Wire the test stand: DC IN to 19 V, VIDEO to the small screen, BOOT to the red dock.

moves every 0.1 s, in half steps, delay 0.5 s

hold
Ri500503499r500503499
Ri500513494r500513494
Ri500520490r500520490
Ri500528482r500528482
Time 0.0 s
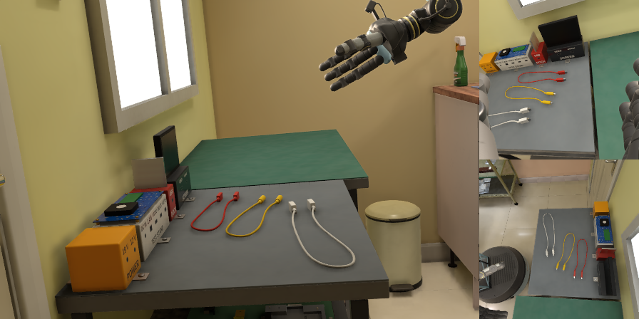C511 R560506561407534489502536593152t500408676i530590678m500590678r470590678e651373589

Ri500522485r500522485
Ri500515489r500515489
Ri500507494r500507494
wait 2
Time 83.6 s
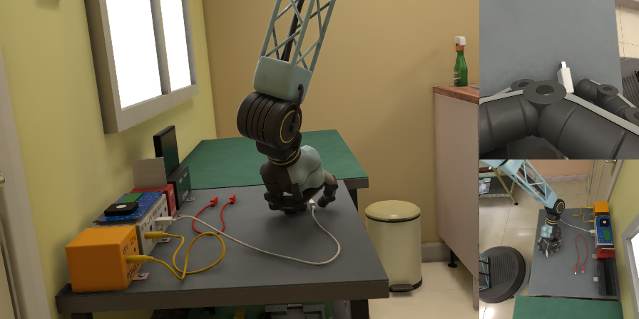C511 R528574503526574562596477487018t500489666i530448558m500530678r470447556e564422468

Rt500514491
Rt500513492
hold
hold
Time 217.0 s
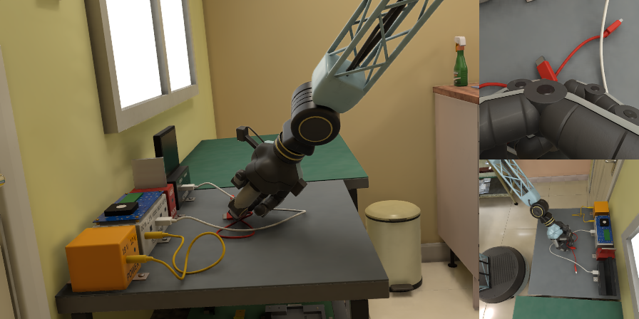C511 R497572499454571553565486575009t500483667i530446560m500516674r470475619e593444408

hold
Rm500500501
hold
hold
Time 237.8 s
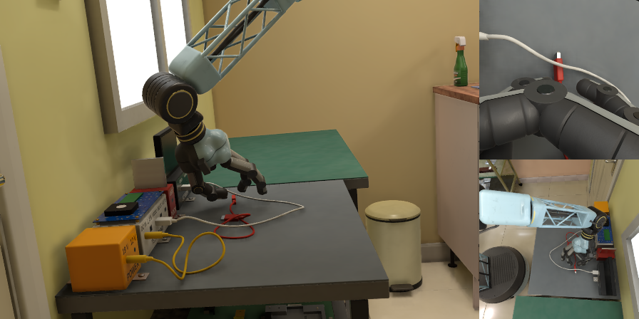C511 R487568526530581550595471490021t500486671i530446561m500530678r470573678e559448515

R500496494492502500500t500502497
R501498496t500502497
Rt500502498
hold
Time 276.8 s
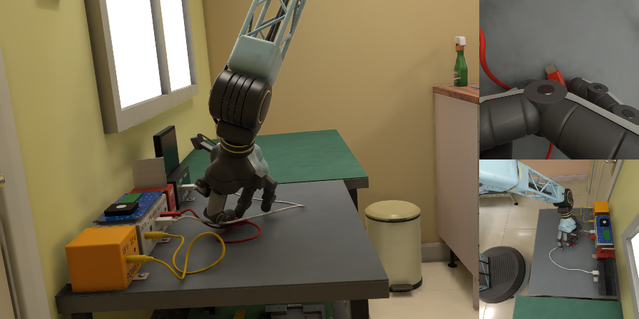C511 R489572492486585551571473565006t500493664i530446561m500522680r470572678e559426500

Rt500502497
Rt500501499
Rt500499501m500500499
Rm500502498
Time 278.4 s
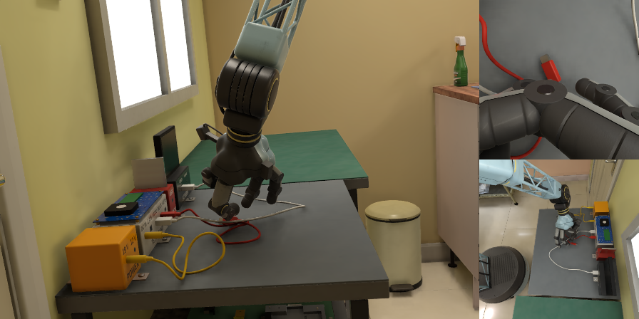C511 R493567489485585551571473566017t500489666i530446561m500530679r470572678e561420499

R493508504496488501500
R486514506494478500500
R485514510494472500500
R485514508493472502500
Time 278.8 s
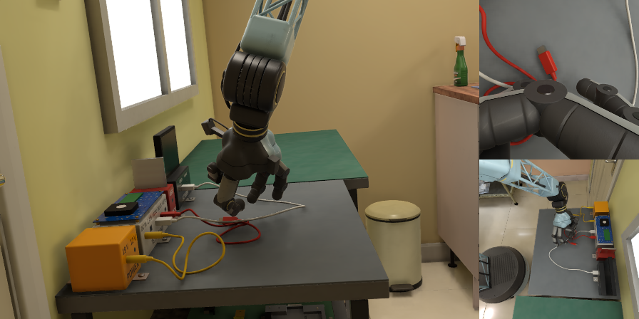C511 R495565488485585551571473565018t500489666i530446561m500531679r470572678e561418500

R483518509495476503500
R480524511496484501500
R483526508498492499500
R491522503e496522507
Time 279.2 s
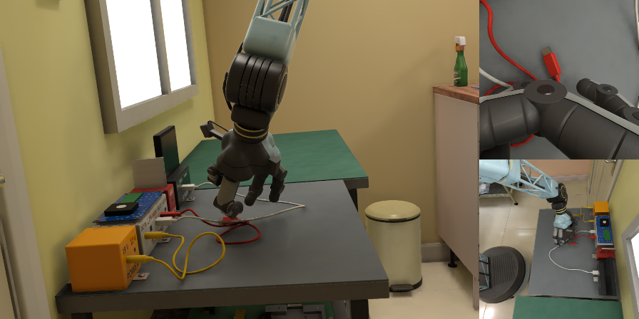C511 R494567488482586548565474571018t500489666i530446561m500531679r470572678e561418501

R498512499499498502500
hold
hold
R500502500
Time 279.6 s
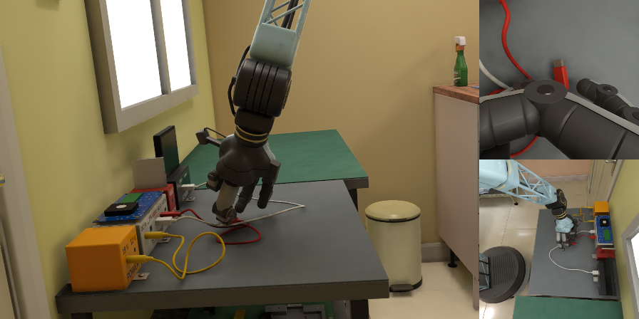C511 R490571490473587541552477582018t500489666i530446561m500531679r470572678e561419504

Rm500491500
Rm500487496
Rm500487496
Rm500487496
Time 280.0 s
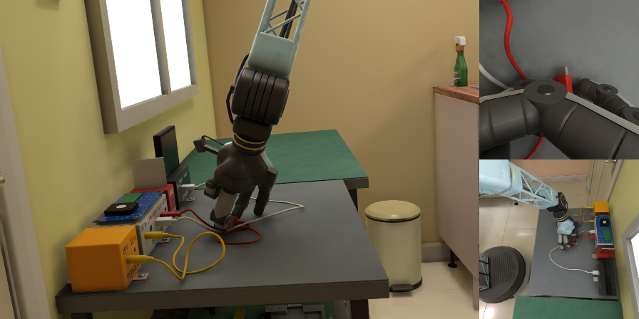C511 R488574490472587540551478583018t500489666i530446561m500531679r470572678e561421505

Rt500500499m500487495
Rt500500498m500488495
Rt500498498m500488495
Rt500497498m500488495
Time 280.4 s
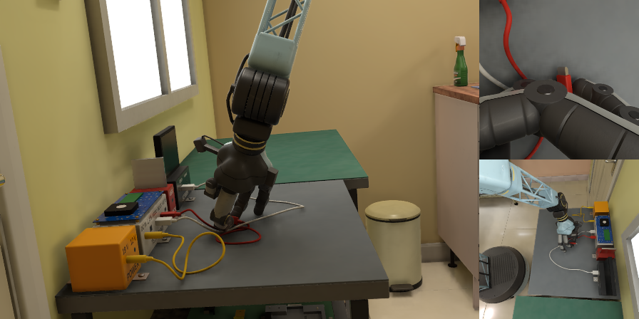C511 R488574491472587540551478583010t500489666i530446561m500522677r470573678e561421505

Rt500499498m500488494r500499500
Rt500502497m500488494
Rt500508496m500488494
hold
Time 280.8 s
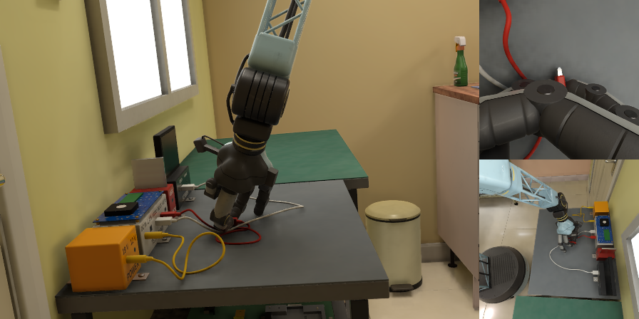C511 R488574491472587540551478583004t500488665i530446561m500515674r470573678e561421505

hold
R499486502t500505501
R498474506t500509500
R496464513t500512499
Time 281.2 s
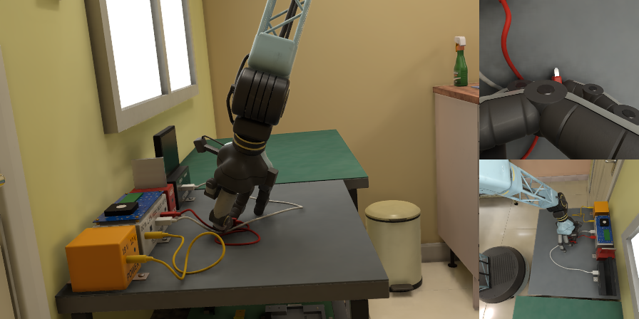C511 R488574491472587540551478583003t500485664i530446561m500512673r470573678e561421505

R494464519t500514497
R492466521t500516493
R492470519t500513494
R495480511
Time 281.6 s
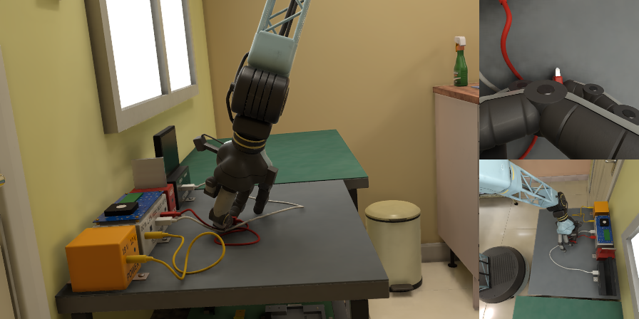C511 R488572491472587540551478583003t500486665i530446561m500512673r470572678e561421505

hold
hold
hold
hold
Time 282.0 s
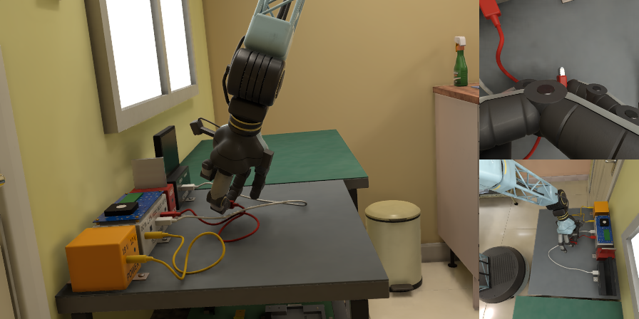C511 R487565494472587540551478583002t500491666i530446561m500517674r470572678e563415508

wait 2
Rt500497499r500496500
Rt500493500r500486502
Rt500491500r500486502
Rt500491499r500486501
Rt500496498r500486500
Rt500504497r500486500
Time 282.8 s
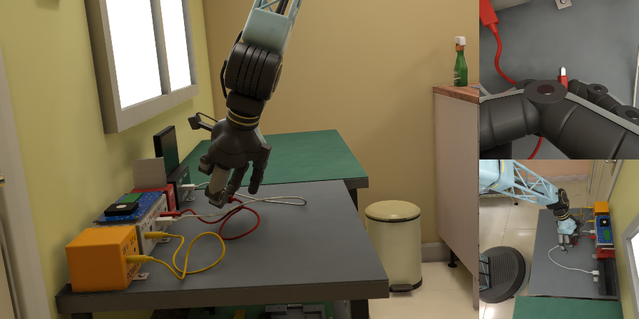C511 R487564495472587540551478583002t500492666i530446561m500517675r470572678e563413509

Rt500514494m500491495r500487500
Rt500516494m500491495r500489500
Rm500489494r500489500
hold
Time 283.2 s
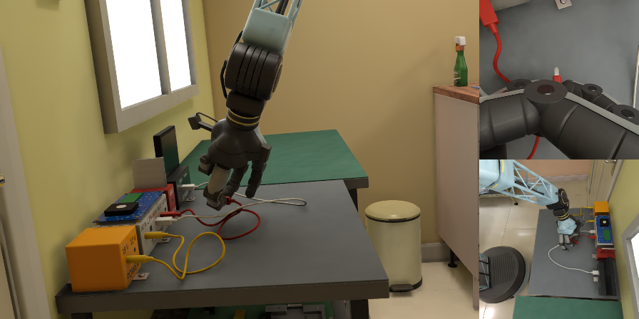C511 R487564495472587540551478583005t500481666i530446561m500510672r470558680e563413509

hold
Rr500490500
Rr500490499
Rr500490499
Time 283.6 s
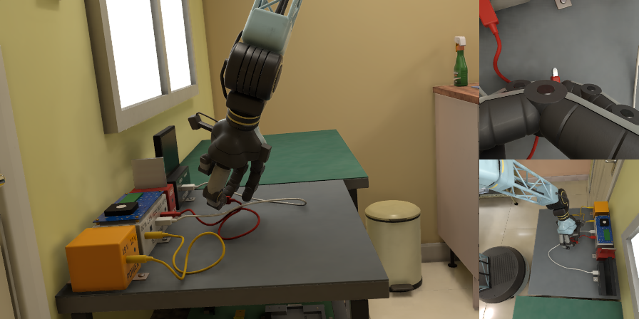C511 R487564495472587540551478583003t500484664i530446561m500510672r470543680e563413509

Rr500490499
Rr500491499e500494485
Re500488471
Re502484465
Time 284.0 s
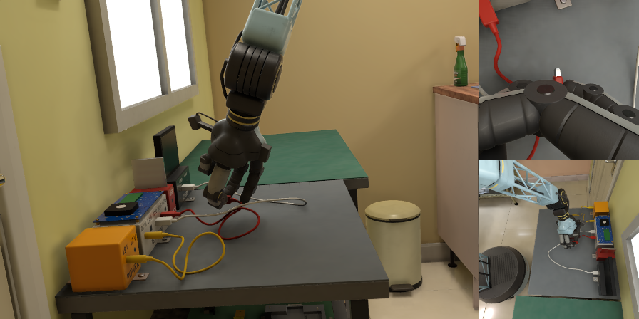C511 R487564495472587540551478583002t500486664i530446561m500512672r470534680e563413509

R502494501498500499500e503484476
R503482503489500501500e511470505
R505470510480500504500e520454539
R504462516471500508500e526448566
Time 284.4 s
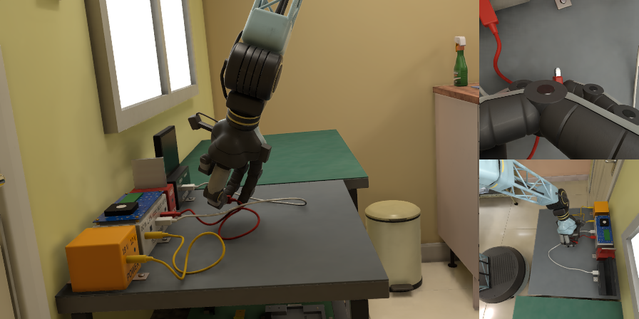C511 R487564495472587540551478583002t500486664i530446561m500512672r470523679e563413508

R504464516464498510500e532450582
R503470518461498511500e534458589
R501472517461498511500
R499478518462498509500
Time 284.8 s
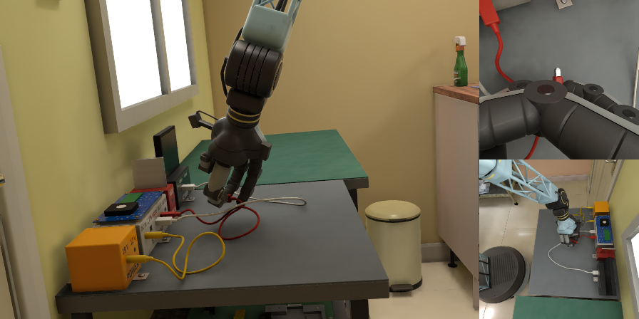C511 R487563495472588539551479583002t500486664i530446561m500512672r470519678e564408504

R497482518460498509500
R496486520459498511500
R494488521459498511500
R494494519459496511500e523518571
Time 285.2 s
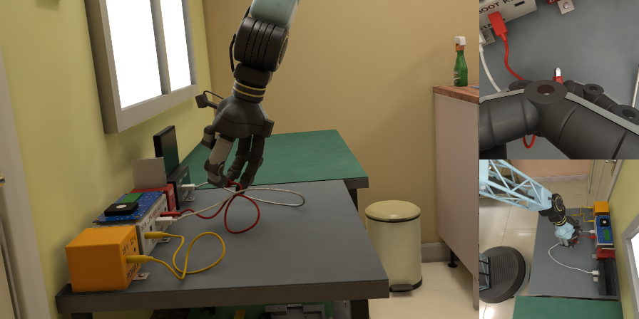C511 R487555498465592516551504586002t500486664i530446561m500512672r470519678e570398518

R492498519459496511500e522532580
R492502519459496511500e527554600
R489506524459498511500e527566600
R483508522459498513500e520570581
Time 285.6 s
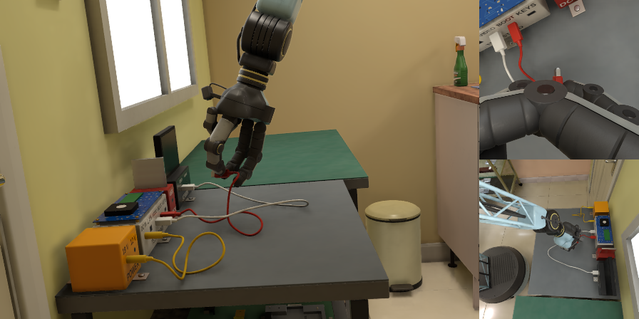C511 R487551501458590491549531582002t500486664i530446561m500512672r470519678e577395535

R482514518459498513500
R480518519461498511500
R477522522461498511500
R473530521461498511500
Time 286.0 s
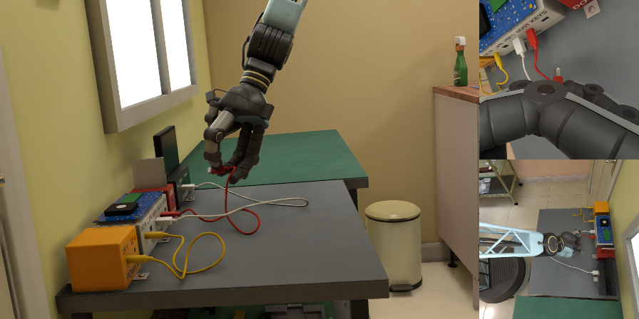C511 R485550504452581466544556571002t500486664i530446561m500512672r470519678e581401552

R468538522461500511500
R460546522463500512500
R457548519470500510500
R461542513484500506500
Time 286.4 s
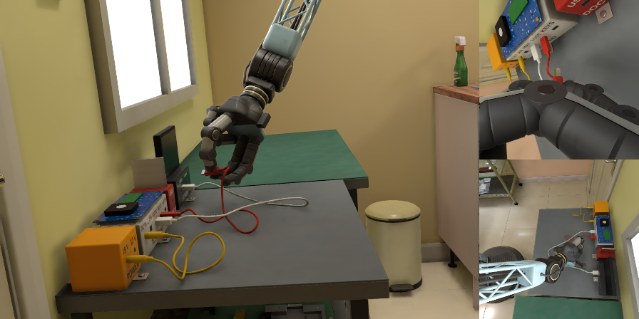C511 R481552508447564444538577552002t500486664i530446561m500512672r470519678e584416565

R469528507
R482512503
R493504502499502502500
hold
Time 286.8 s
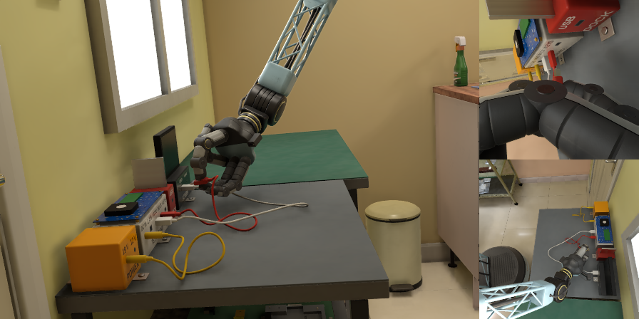C511 R474559512444542429531590529002t500486664i530446561m500512672r470519678e583439571

hold
hold
hold
hold
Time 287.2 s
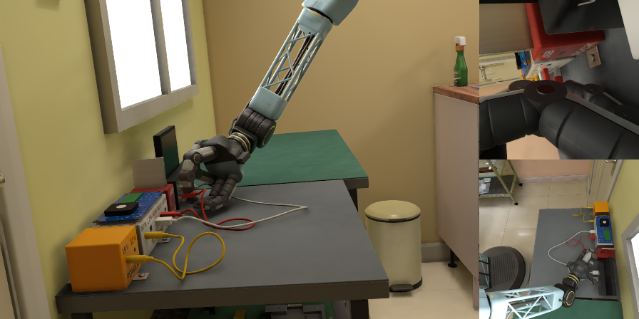C511 R468565514443536426528593523002t500486664i530446561m500512672r470519678e580452568

hold
Rr500487495
hold
Rr500488496
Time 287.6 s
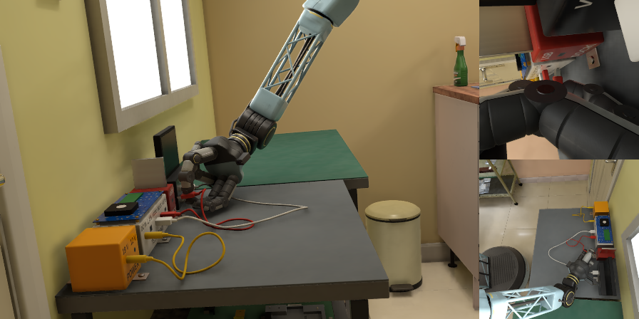C511 R467565514443535426528593522002t500486664i530446561m500512672r470519678e581453568

Rr500492497
hold
Rr500495498
Rr500494498
hold
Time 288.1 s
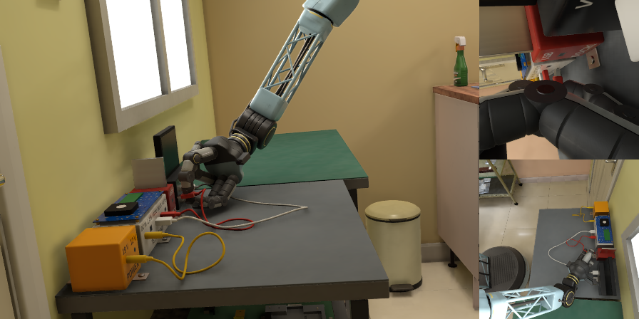C511 R467565514443535426528593522002t500486664i530446561m500512672r470508674e581453568

hold
R496504501502504501500
R491506503504508499500
R489508503504508499500
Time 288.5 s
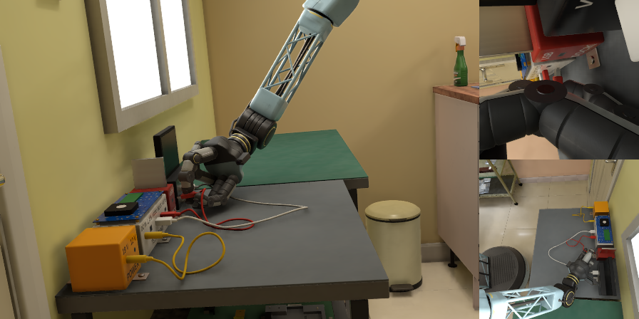C511 R467565514443535426528593522002t500486664i530446561m500512672r470504673e581453568

R489506503502506499500
R493504502
hold
hold
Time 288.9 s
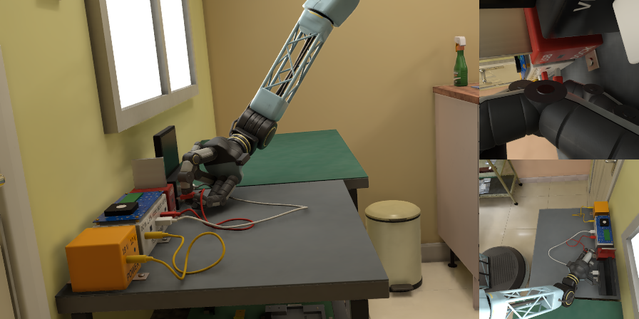C511 R467566514442535427528593523002t500486664i530446561m500512672r470503673e581453568

hold
R498500501
R495500503
R493502502
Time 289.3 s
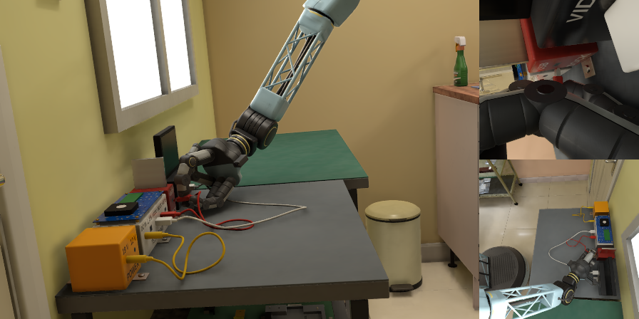C511 R465567515439537430530592523002t500486664i530446561m500512672r470503673e581453568

R494502500
R494502500
R494502500
R494500500499498502500
hold
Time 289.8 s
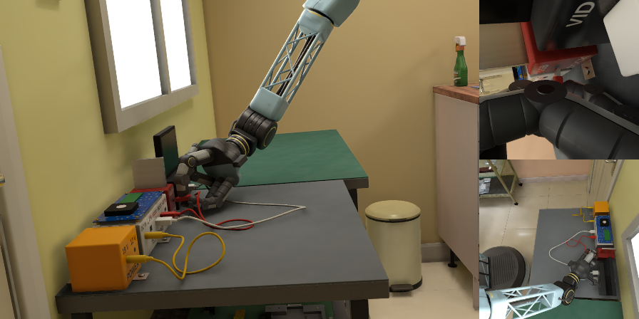C511 R465567515438537431531592523002t500486664i530446561m500512672r470503673e581453568

hold
R496502499
hold
R494502498
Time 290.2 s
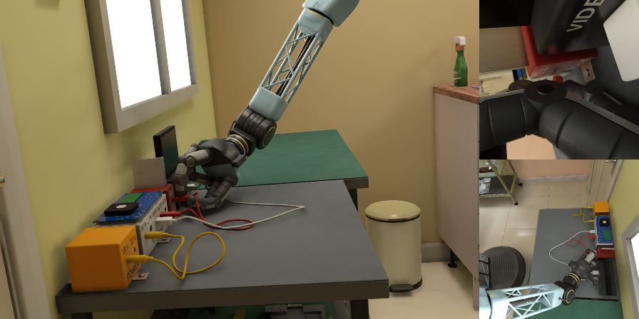C511 R464567515438538431531592523002t500486664i530446561m500512672r470503673e580453568

hold
R492502498r500499499
Rr500499498
Rr500498498
Rr500496497
Rr500495497
Rr500494497
hold
R492502498
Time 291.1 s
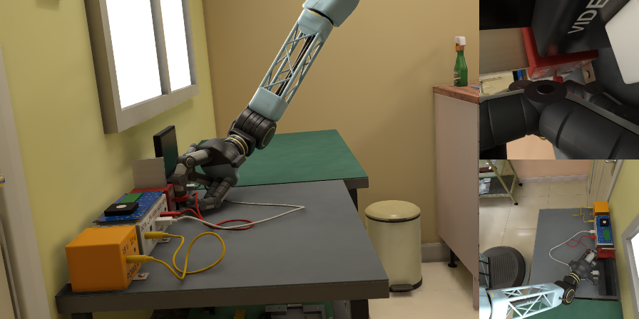C511 R464567515438538431531592523002t500486664i530446561m500512672r470503673e580453568

R490502497
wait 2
R494502498
R497502497
hold
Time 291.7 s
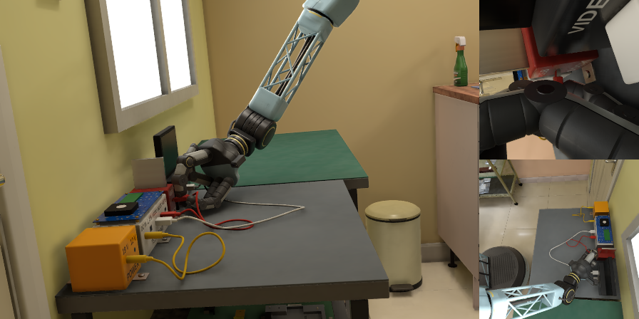C511 R464567515438538431531592523002t500486664i530446561m500512672r470503672e580453568

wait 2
R498502499499490502500
R500502500497484503500e493522488
hold
R496504499
R494504498
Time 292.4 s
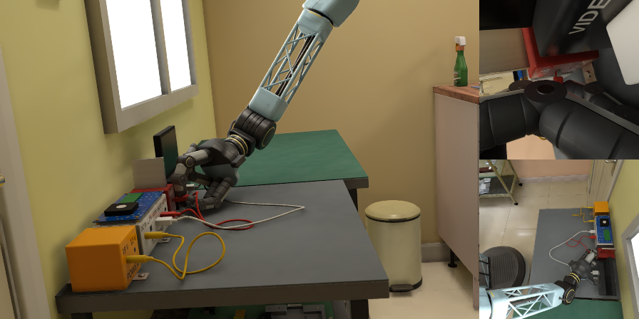C511 R463567515438538431531592523002t500486664i530446561m500512672r470502672e580453568

R494504498499494502500
hold
hold
R496502499
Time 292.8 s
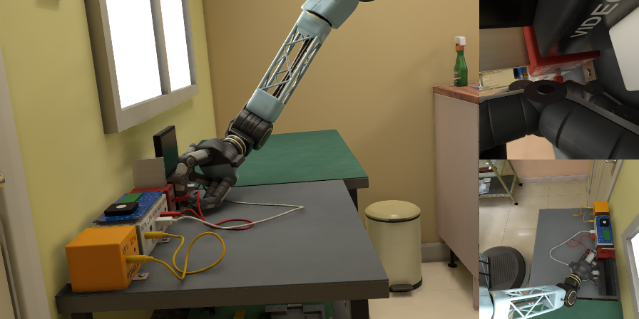C511 R464567515441537428529593524002t500486664i530446561m500512672r470502672e580455567

R496502501
hold
R494502500498496501500
R492502500
R490504499
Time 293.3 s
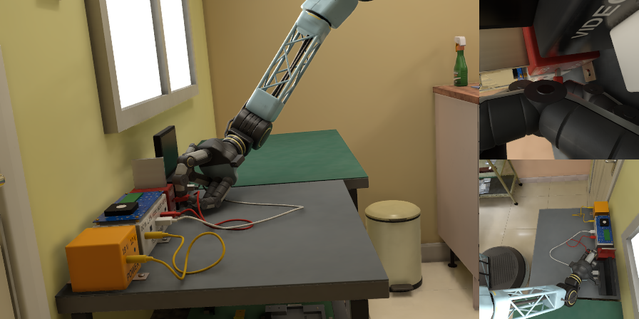C511 R464567515442537428529593525002t500486664i530446561m500512672r470502672e579454566

hold
hold
R492504500499502504500
R492504498499508504500
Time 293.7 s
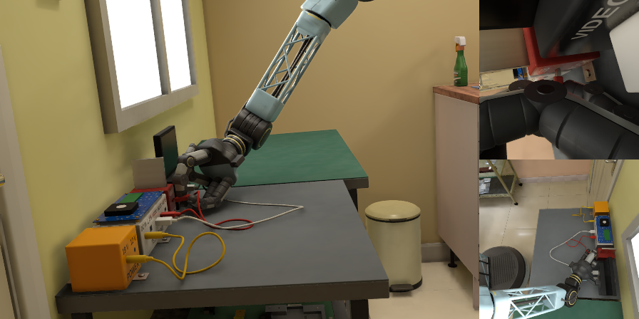C511 R464567515442537428529593524002t500486664i530446561m500512672r470502672e579455566

R492504498496512505500
R492504498496512505500
R490504497497508503500r500501501
R487506496m500488495r500503503
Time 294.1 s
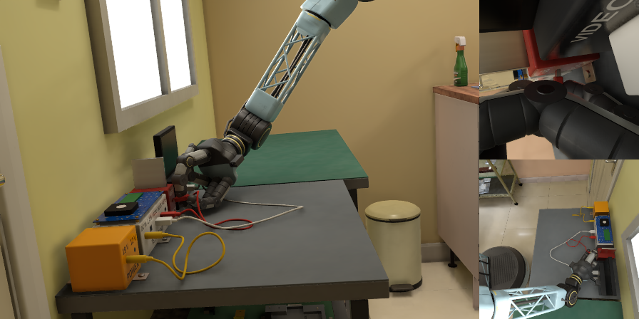C511 R464567515442537428529593524002t500486664i530446561m500512672r470502672e579455566

Rr500505504
Rm500488495r500503502
Rr500500499
hold
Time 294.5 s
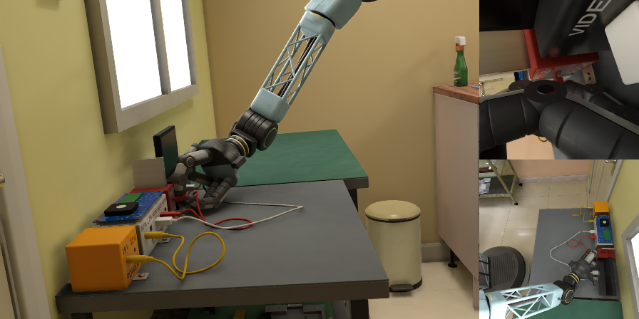C511 R463567516435536433529593522002t500486664i530446561m500512672r470500671e582455570

R488504497497500503500r500498499
R488504497501500502500
R488502497504500501500
hold
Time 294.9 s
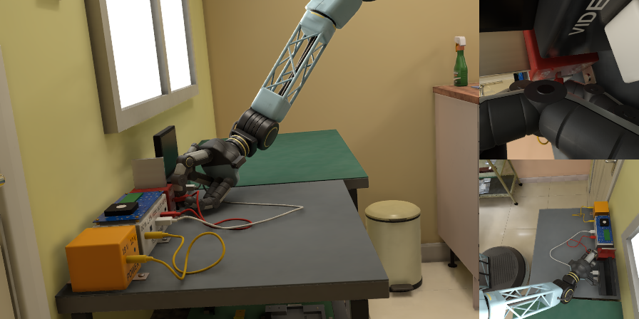C511 R463567516435537434530593522002t500487663i530446561m500513672r470504674e582454570

R490502499501500502500r500499499
Rr500498498
Rm500487495r500498497
Rm500488495r500497497
hold
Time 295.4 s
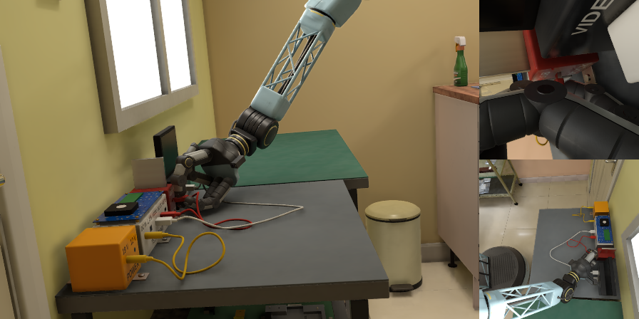C511 R463567516435539435530592524003t500487663i530446561m500513673r470503673e582453570

Rr500497499
R490502499500496500500
R488502499500492500500
R486502498500492500500
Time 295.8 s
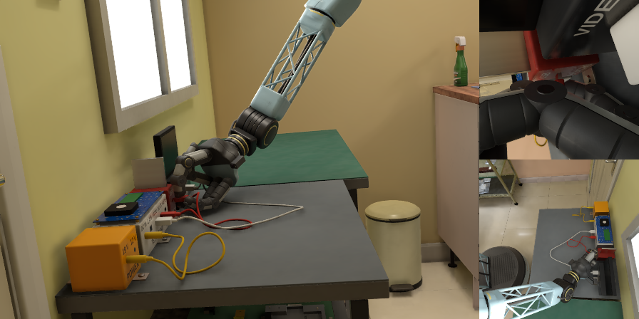C511 R463567516435539435530592525003t500488663i530446561m500513673r470502672e582453570

R484502497
hold
Rr500500501
hold
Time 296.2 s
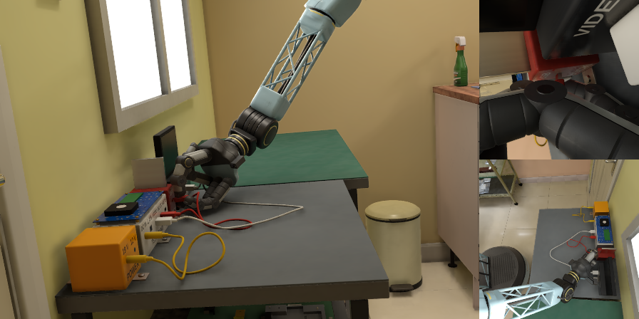C511 R463567516435539435530592525003t500488663i530446561m500514673r470502671e581453569

Rm500488495r500499501
R486502498499498502500
R485502500499494502500r500497500
R485500500499490502500r500497499
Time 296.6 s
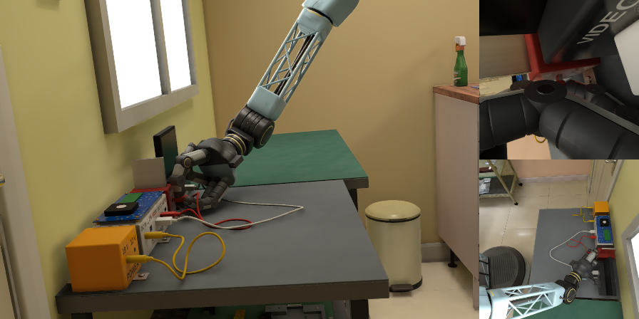C511 R462567515437539433529592526003t500488662i530446561m500514673r470502672e580453567

R484502499499486502500
R483502501499486502500
hold
R485502500498494501500r500499498
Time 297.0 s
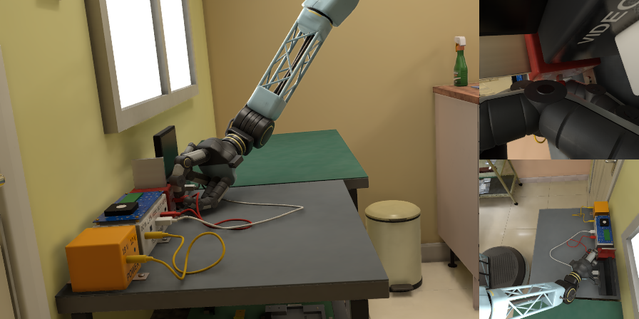C511 R462567515437539433529592526003t500488662i530446561m500514673r470503673e580453567

hold
Rm500488495r500499497
Rr500498497
R488502499496498499500r500496497
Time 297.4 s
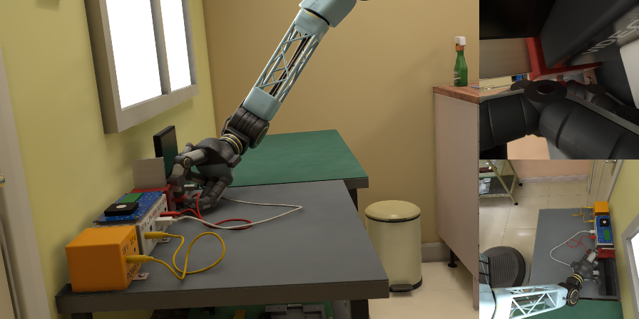C511 R462567516442539429527592528003t500488662i530446561m500514673r470502673e578454564

R492502500493502496500r500495498
R494502498491502495500
R496502499491502495500
hold
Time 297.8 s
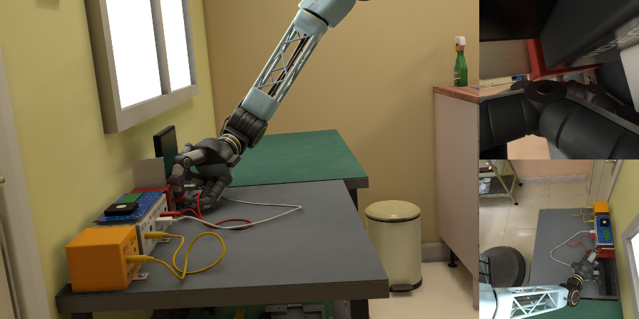C511 R462567516442539428527592528003t500488662i530446561m500515673r470503672e578454564

R497502497r500499501
hold
Rr500498501
hold
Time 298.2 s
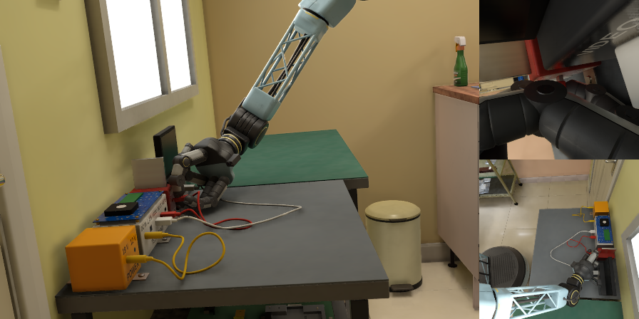C511 R462567516442539428531592525003t500488662i530446561m500515673r470503672e578454564

Rr500497499
Rr500496498
R492502498498500499500r500496497
R490502497500500500500
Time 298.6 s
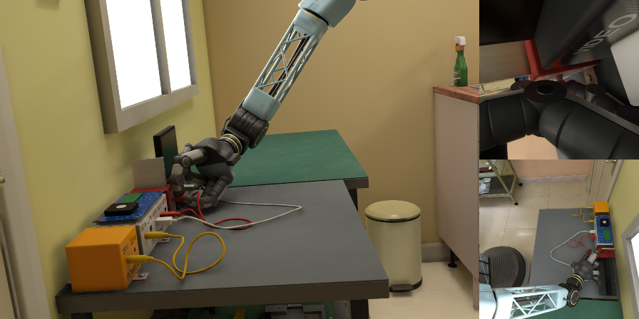C511 R462567516442538428532592523003t500488663i530446560m500514673r470503673e578454564

R487502496
R484502497
R484502497
Rr500499500
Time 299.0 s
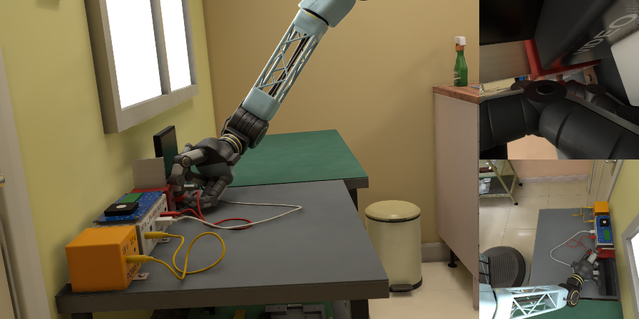C511 R462567516442538428532592523003t500488663i530446560m500514673r470502673e578454564

hold
Rr500499500
hold
R484502497503498505500m500488495r500498499
